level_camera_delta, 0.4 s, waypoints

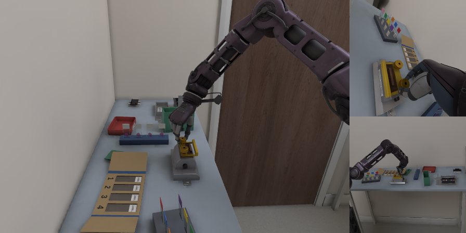R 34 386 689, -1 100 1, -69 0 -72, 10, tips 15 23 104, 14 55 105, 5 37 54, -8 34 49, -18 34 43. Base. Camera 476, 1 41 91, 100 -3 0

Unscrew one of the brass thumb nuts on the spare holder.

R501500500499428498503t500496500i499503500m500500501r500500501l500500501 B500500500
